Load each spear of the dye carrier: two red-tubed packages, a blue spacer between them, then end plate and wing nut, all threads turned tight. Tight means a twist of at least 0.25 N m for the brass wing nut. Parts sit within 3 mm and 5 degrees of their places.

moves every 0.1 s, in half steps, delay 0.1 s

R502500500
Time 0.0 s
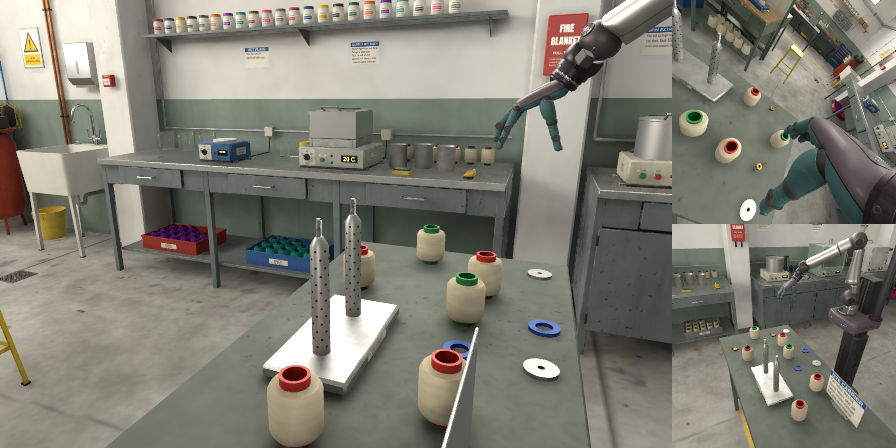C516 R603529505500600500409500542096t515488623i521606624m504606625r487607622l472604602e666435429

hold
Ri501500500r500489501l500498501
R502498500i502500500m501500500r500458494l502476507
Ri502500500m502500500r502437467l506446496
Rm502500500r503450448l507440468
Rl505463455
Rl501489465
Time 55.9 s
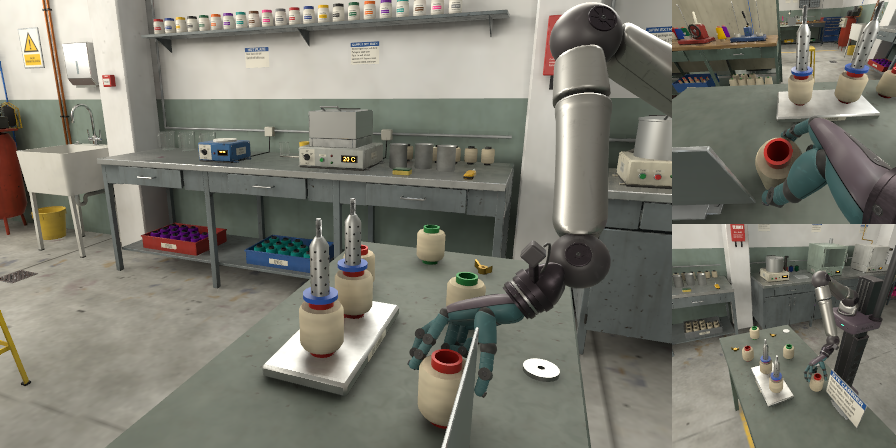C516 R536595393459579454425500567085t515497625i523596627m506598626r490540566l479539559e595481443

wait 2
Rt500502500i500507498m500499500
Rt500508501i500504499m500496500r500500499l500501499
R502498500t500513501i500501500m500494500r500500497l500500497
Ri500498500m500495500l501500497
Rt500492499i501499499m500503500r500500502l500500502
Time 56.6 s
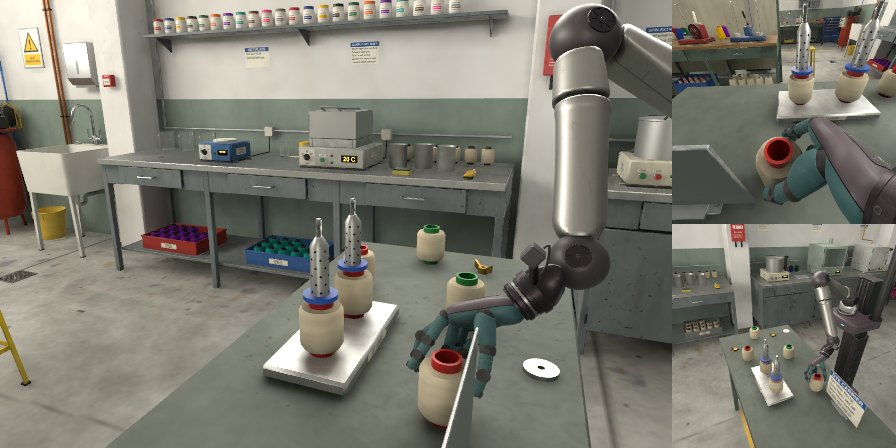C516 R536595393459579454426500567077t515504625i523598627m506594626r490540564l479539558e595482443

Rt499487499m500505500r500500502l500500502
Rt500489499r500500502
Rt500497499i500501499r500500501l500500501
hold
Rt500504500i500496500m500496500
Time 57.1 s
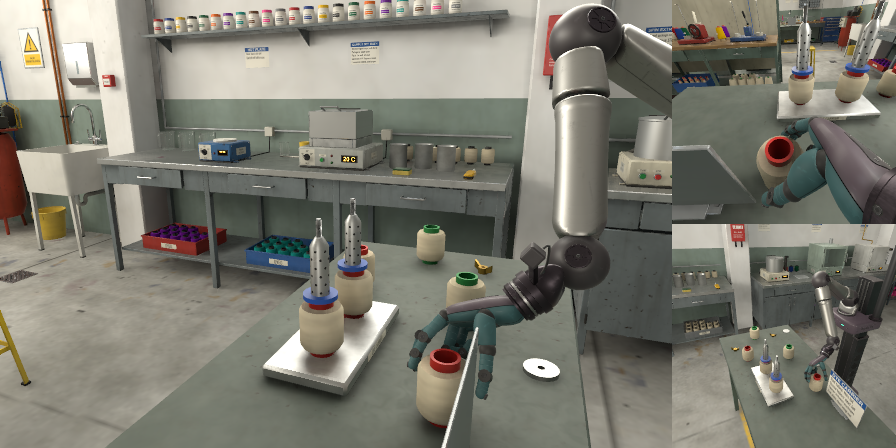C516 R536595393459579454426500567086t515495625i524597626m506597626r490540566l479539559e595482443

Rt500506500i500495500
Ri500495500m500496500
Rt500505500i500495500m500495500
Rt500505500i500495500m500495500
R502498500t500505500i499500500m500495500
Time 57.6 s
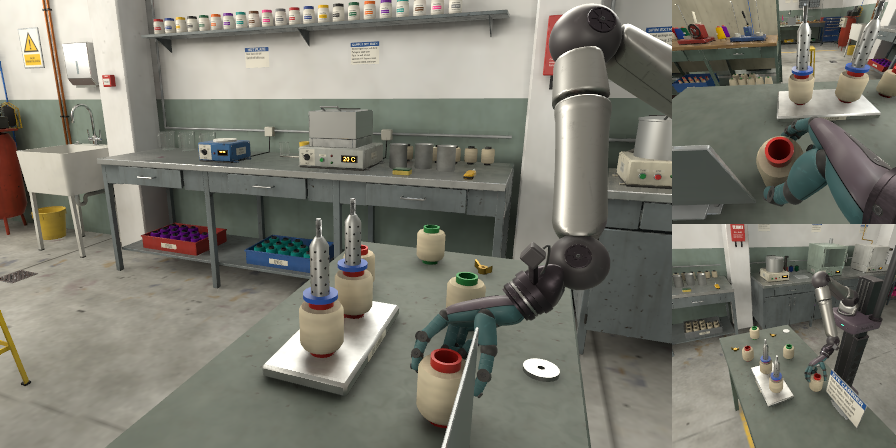C516 R536595393459579454426500567076t515502624i524592625m506593626r490540566l479539560e595482443

Rt500505500i500501500m500495500
Rt500501500i500499500m500500499
Rt500508500i500494500m500496499r500500499l500500499
Rt500517500i499490500m500492499r500500497l501500497
Rt501523498i499488500m500489499
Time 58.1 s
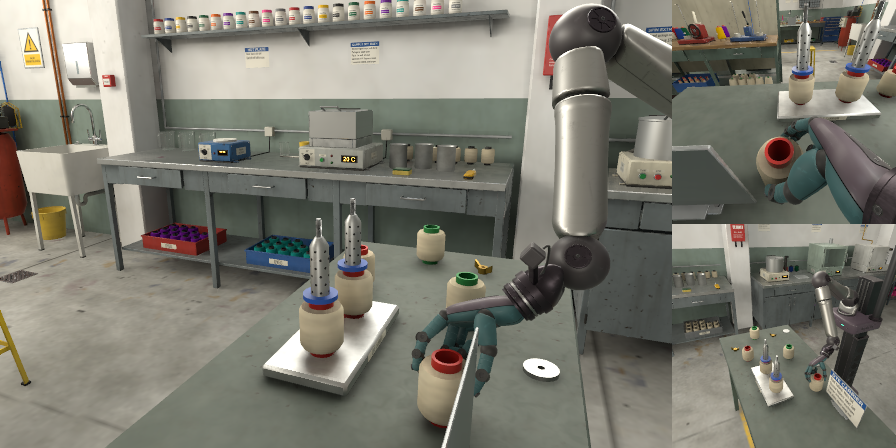C516 R535595393459579454426500567069t515505624i524589625m506588625r490540566l479539560e595482442

Ri499489500m500489499r500500497l501501497
Rt501523498i499488500m500488499r500500497l501500497
Rr500500497l500500498
Rr500500497l500500498
hold
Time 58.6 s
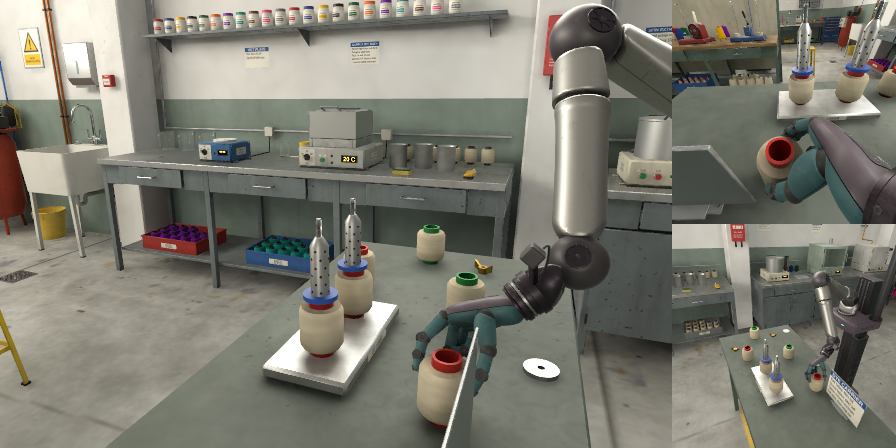C516 R535595393459579454426500567066t515507624i524588625m506587625r490540561l479539555e595482442

Rr500501497l500501498
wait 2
R502492502r499501499l500501499
R502486502
R502470502
R502452502r500501499l500501499
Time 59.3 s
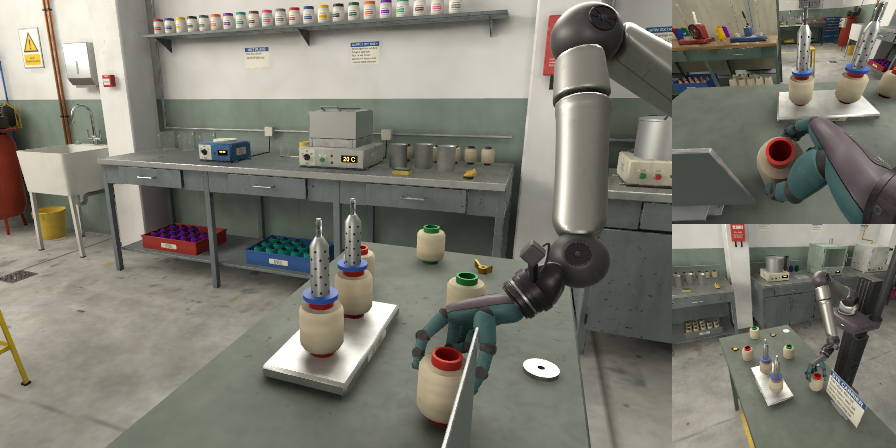C516 R535594393459579454426500567066t515507624i524588625m506587625r490541557l478541552e595481442

R496428506500498500500
R486406514500496500500
R472392525500490500500
R463384533500484500500
R453384541500480500500
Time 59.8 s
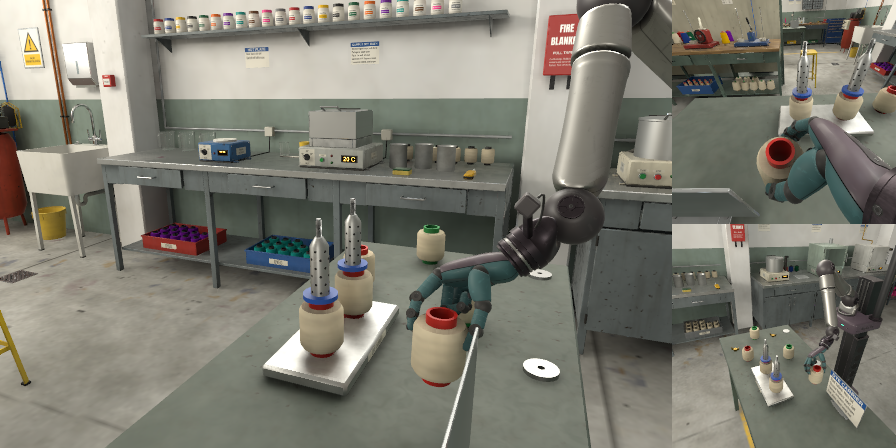C516 R532577395460579453423500564066t515507624i524588625m506587625r490542556l478542551e604468443

R447384545500480500500
R443388549500480500500
R441388551500480500500
R441390551500478500500
R439392553500478500500
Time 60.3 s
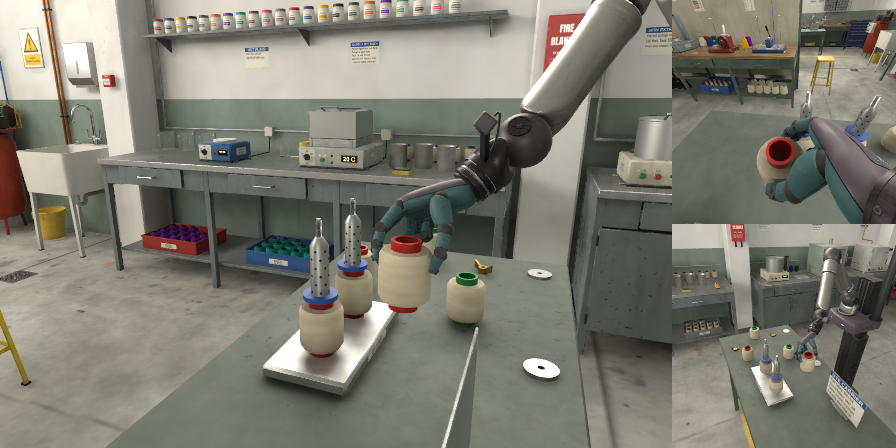C516 R521554405468579448415500552066t515507624i524588625m506587625r490542556l478542551e619454443

R435396555500478500500
R431400557500480500500
R427406561500480500500
R423416563500480500500
R421434568502482500500
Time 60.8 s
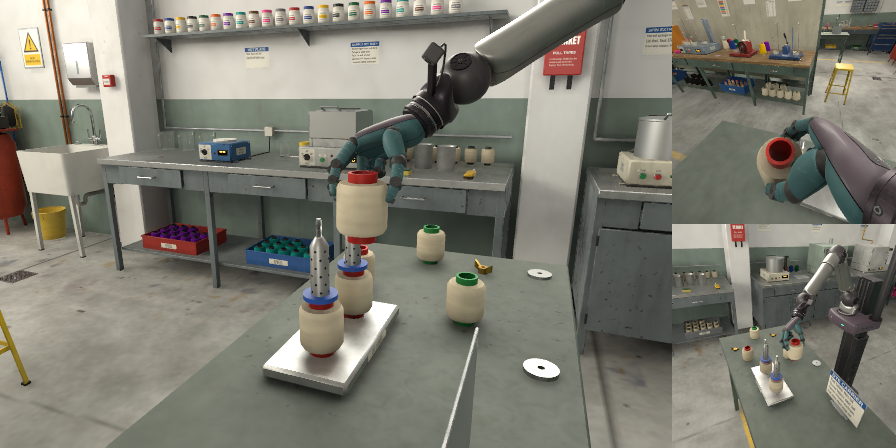C516 R506533417477579444408500538066t515507624i524588625m506587625r490542556l478542551e622450438

R423456565502486500500e442546513
R437480555
R455496539
R476502520
R492500510
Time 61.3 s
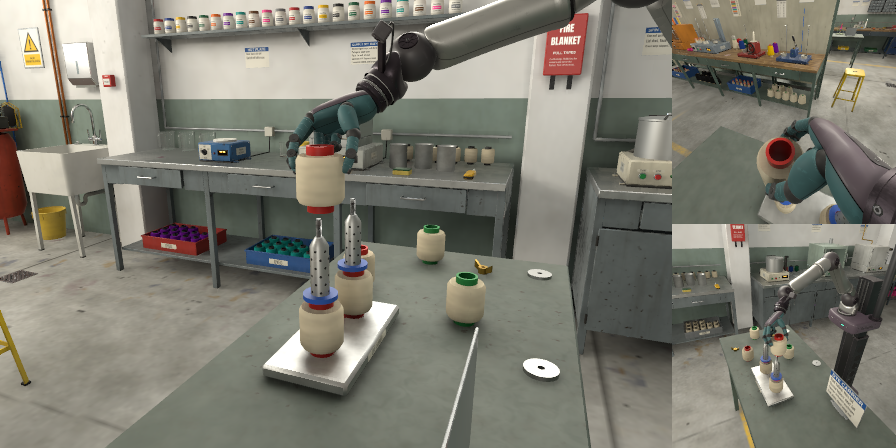C516 R492527428482580443405501531066t515507624i524588625m506587625r490542556l478542551e613459441

hold
hold
hold
R504510500500498500500
R504526502500498498500
R506544502
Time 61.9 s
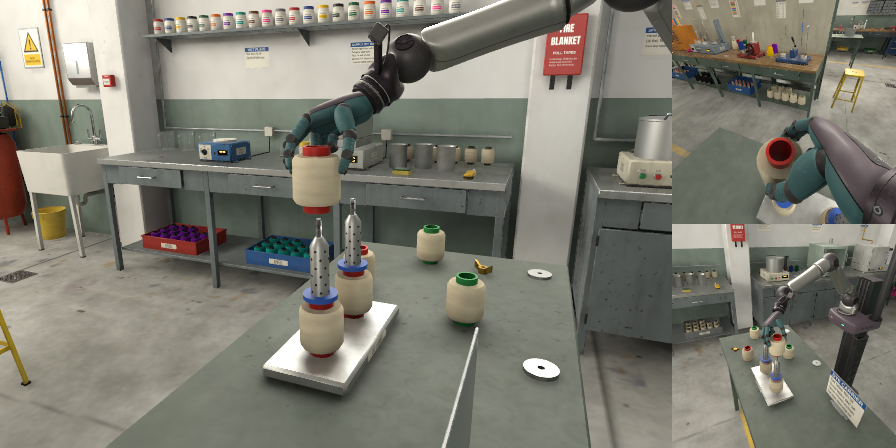C516 R491527429482580443405500531066t515507624i524588625m506587625r490542556l478542551e611460442

R504554502t502523498r500501499
R504560502
R504560502
R504558502
R504560500
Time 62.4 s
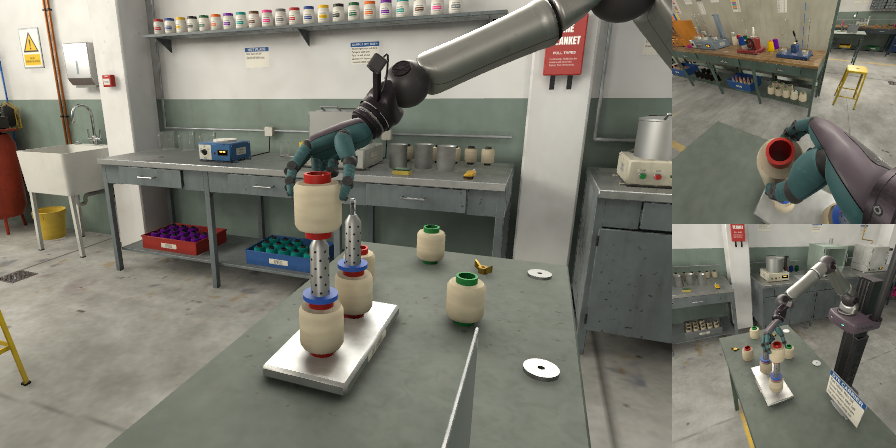C516 R491538429483580443405501530066t515507625i524588625m506587625r490543556l478542551e609464445

R504572502
R504584502
R504580502
R504566500
R504546502
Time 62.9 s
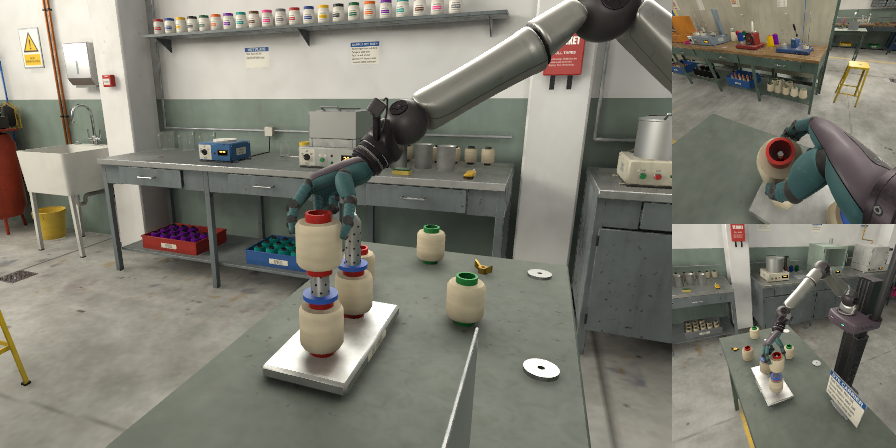C516 R491554429483580443405501530066t515507625i524588625m506587625r490543556l478542551e604471450

R504534500
hold
R504508502
hold
hold
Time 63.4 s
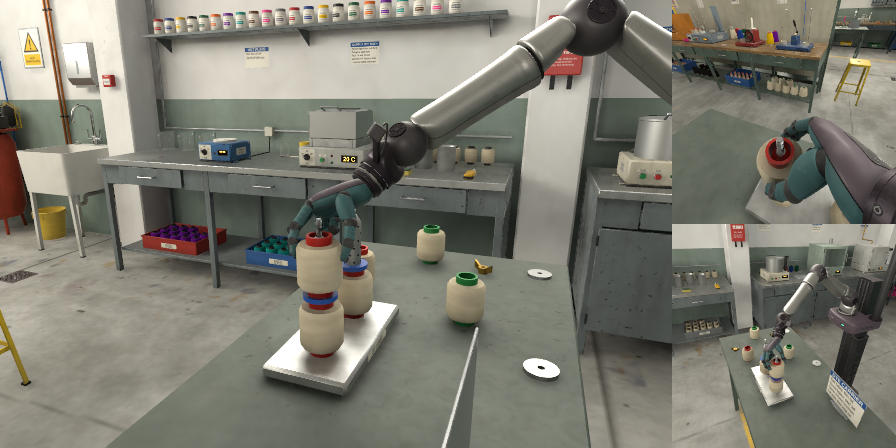C516 R491562429483580443405501530066t515507625i524588625m506587625r490543556l478542551e603475453

hold
Rt501517499i499491500m500491499
R504496502t500506500i500497500m500497500
R506482510t500499500i500501500m500501500
R508466522t500497500i500503500m500503500
R513446538t500495500i500505500m500505500
R519434552t500491500i499508500m500508500r500498504l501498502
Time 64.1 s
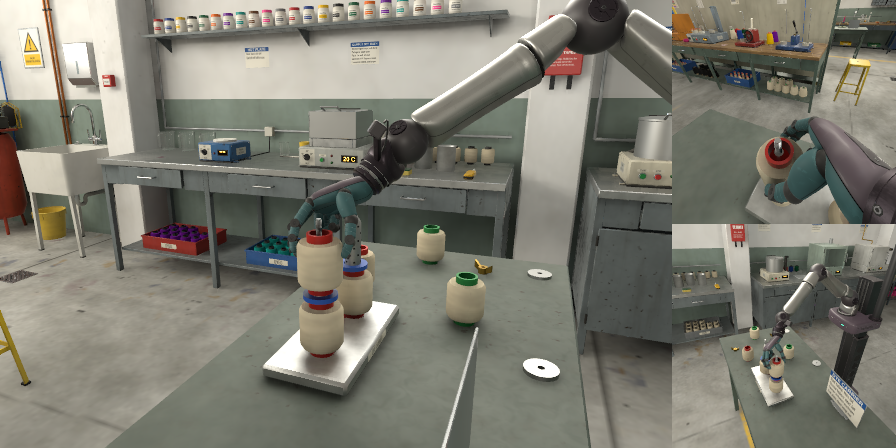C516 R492560430483580443405501530070t516505625i524590625m506589625r490543556l478542551e604474453

R527424567500506500500t500493500i500505500m500505500r500499503l500499503
R534424579498516500500t500497500i500501500r500498507l501498506
R544436593498528500500r500499504l500499504
R552454601498538502500
R558478607500544502500r500500502l500500502
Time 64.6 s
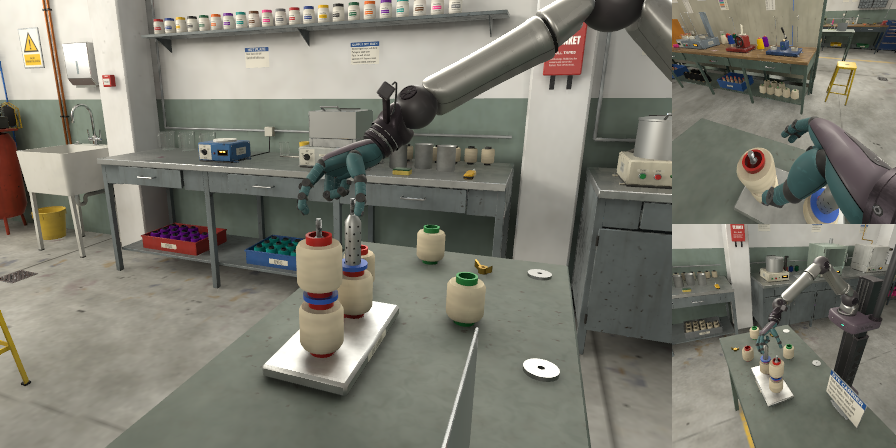C516 R497545444478580444407501537084t516497625i524596625m506596626r490540562l479540556e612464454

R562498607500546500500
R562516605500548500500r500500502
R562526603500548500500r500500502l501500501
R560536601500548502500r500500502
R560542599500548500500l500500501
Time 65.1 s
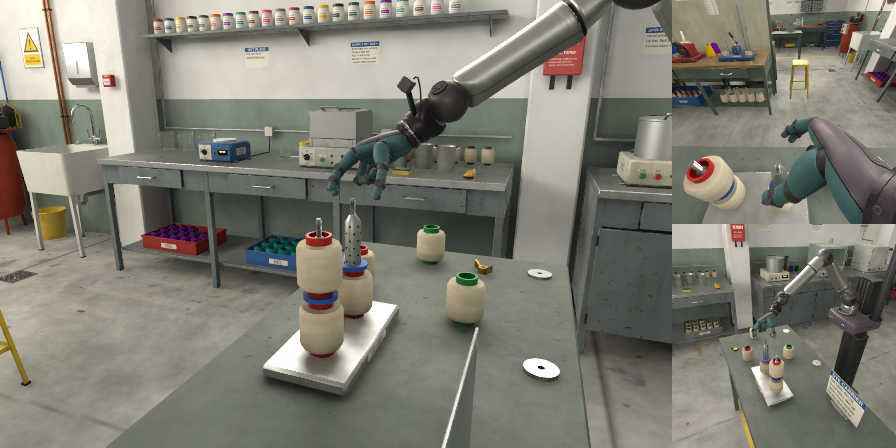C516 R507544465462579453423501563084t515497625i524596625m506596626r490540564l478539558e623457456

R556546597500548500500
R554550595500548500500
R550554595500546502500e505522538
R548558595500546502500e499528542
R542564593500548500500e487536538
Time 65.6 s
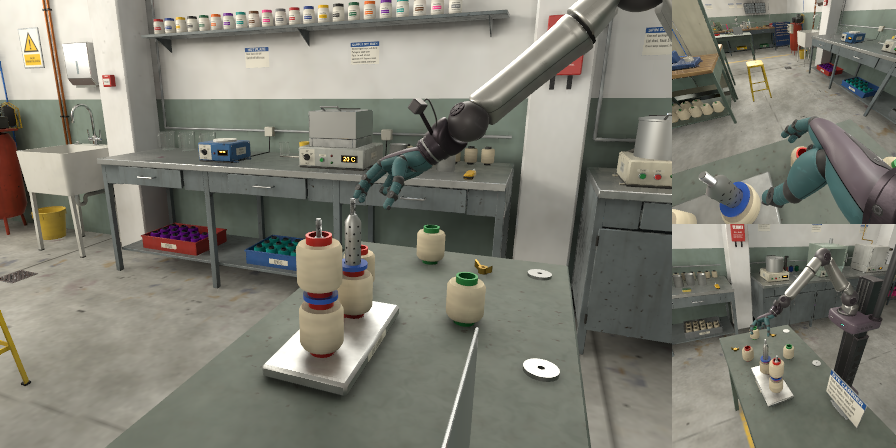C516 R518554486447579468449501586084t515497625i524596625m506596626r490540566l478539559e626458462

R534568589502548500500e475542532
R524578582502542500500e465554533
R511584572502534500500
R499576550500522500500
R493558528500512500500
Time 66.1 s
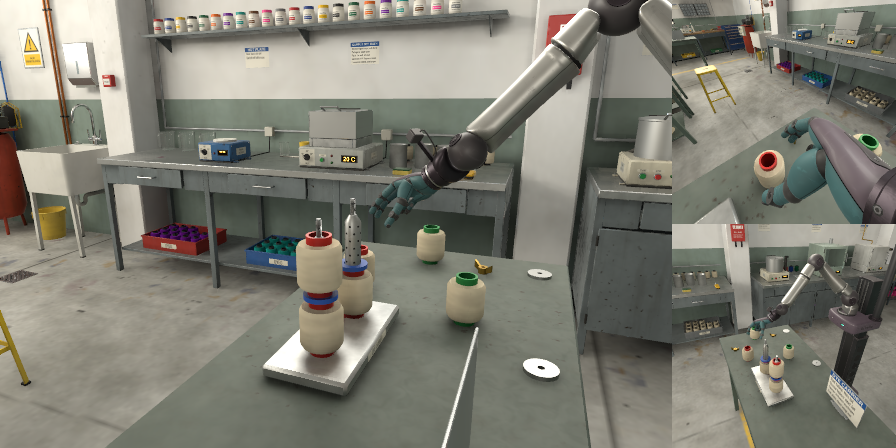C516 R525568506440579488480500598084t515497625i524596625m506596626r490540566l478539559e622467470

R492532512
R498514502
hold
hold
hold
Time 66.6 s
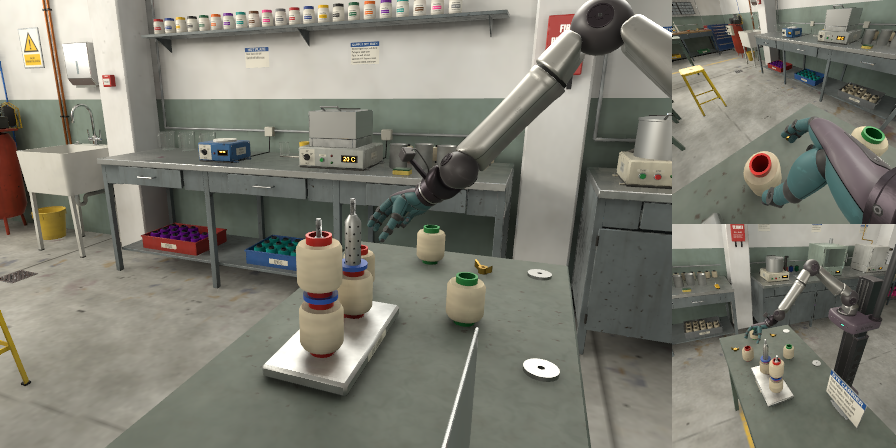C516 R524578512439579492488500599084t515497625i524596625m506596626r490540566l478539559e618474473

R492512498t500499500i500502500m500502500
R482528498500502500500
R472546497
R466556495502502502500
R466560493
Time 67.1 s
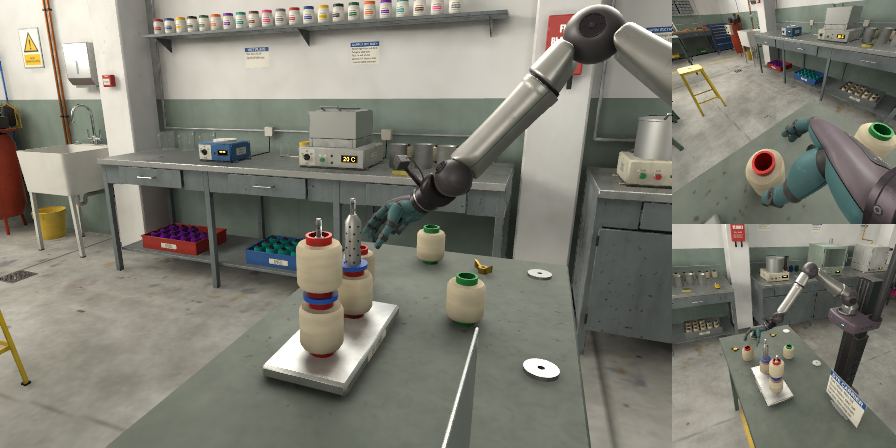C516 R520583511439579493488500599086t515496625i524598625m506597626r490540566l478539559e615477473

R466558495
R472548497
R478538496
R488522498
hold
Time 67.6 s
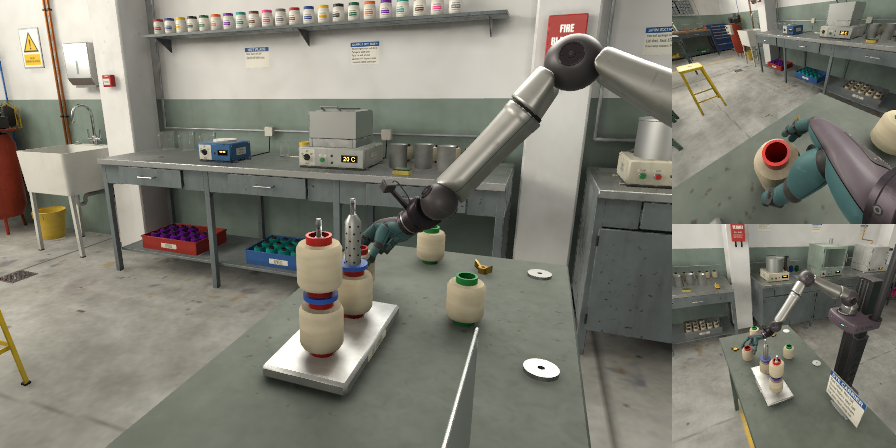C516 R514594511438578493489499599086t515496625i524598625m506597626r490540566l478539559e608489474

hold
hold
Rt500505500i500495500m500495500
hold
Ri500495500m500495500
Rt499504500i500495500m500495500
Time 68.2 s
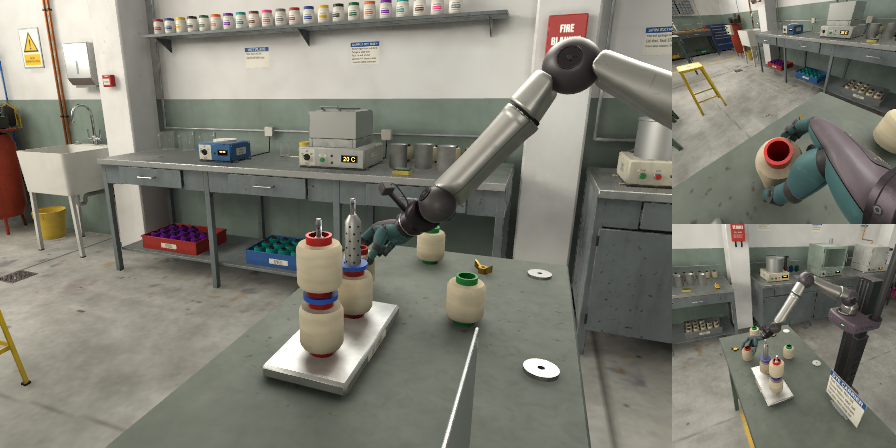C516 R513595510438578493489499599078t516501625i524593625m506593625r490540566l478539559e607490474

Rt499504500i500495500m500495500
Rt500504500i500495500m500495500
Rt500504500i500495500m500495500
Rt500499500i500495500m500500499
Rt500504500i500498500m500498499
Rt501514500i499495500m500495499r500500498l501500498
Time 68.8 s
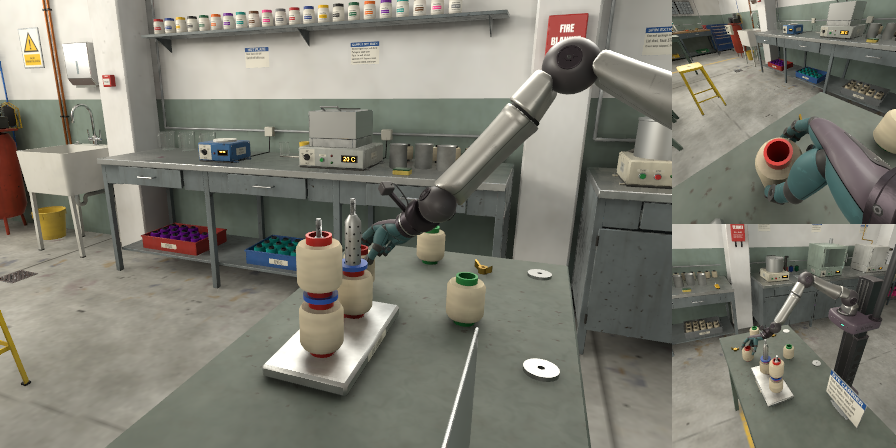C516 R513595511438578493489499599068t515504624i524586625m506587625r490540566l478539559e607490474

Rt501523499i499492500m500490499r500500497
Rt501523499i499490500m500489499l501500497
Rt501523498i499488500m500488499r500500497
Rr500500497l500500498
Rr500500497l500500498
Rr500500497l500500498
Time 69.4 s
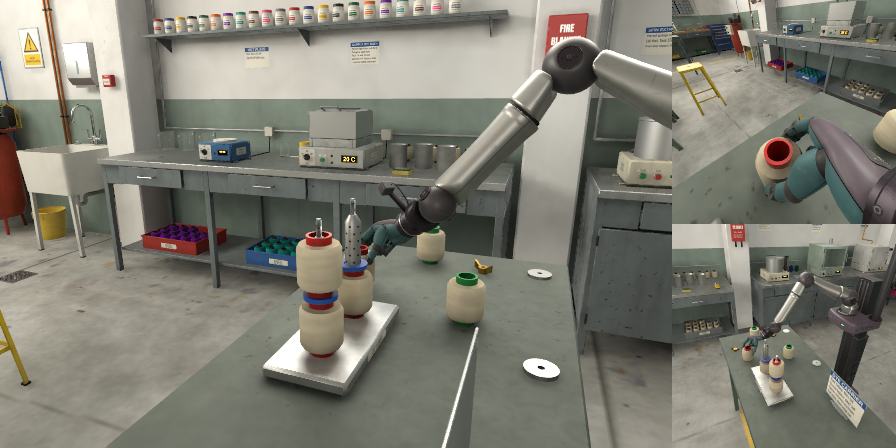C516 R513595511438578493489499599065t515506625i524586626m506587625r490540562l479539556e607490474

hold
Rr500501497l500501498
hold
R502496500
R502492500r499501499l500501498
R502478500
R502458498
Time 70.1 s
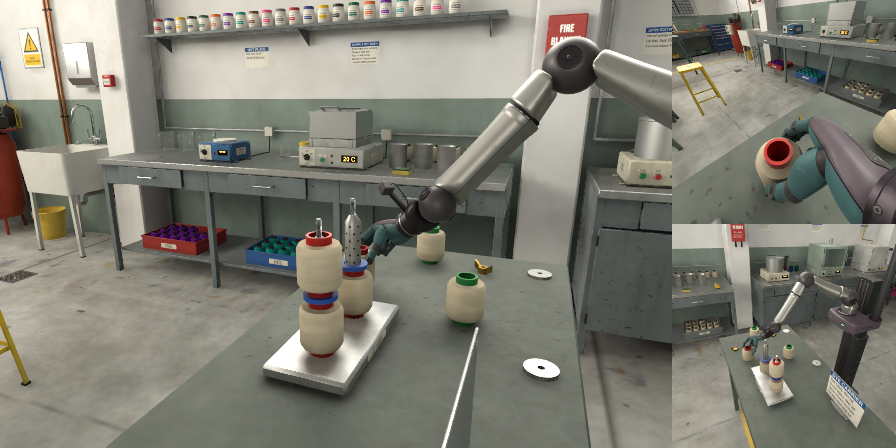C516 R513595511438578493489499599065t515506625i524586626m506587625r490541557l478541552e607490474

R502432494500496500500r500501499
R502406486500488500500
R500386476500478500500e538420477
R497374464500466500500e548414477
R495372454500456500500
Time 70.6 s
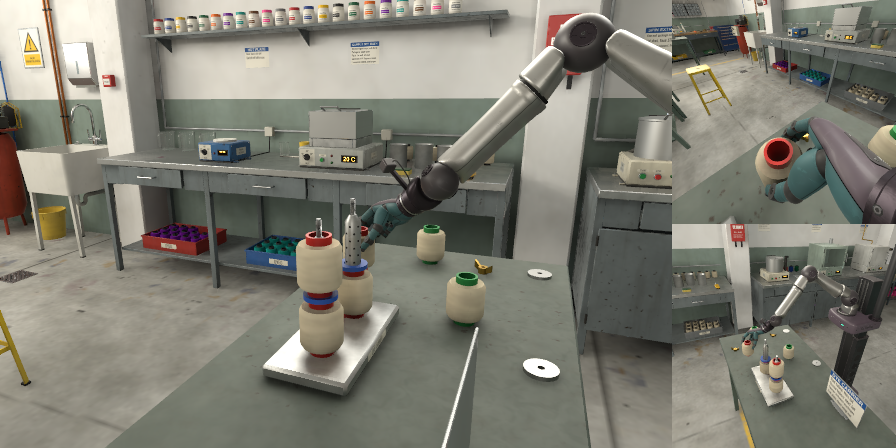C516 R513583509439578491485499599065t515506625i524586626m506587625r490542556l478541551e611479470

R495374448500452500500
R495376444500450500500
R493378440500450502500
R491380434500450502500
R491384430500450500500
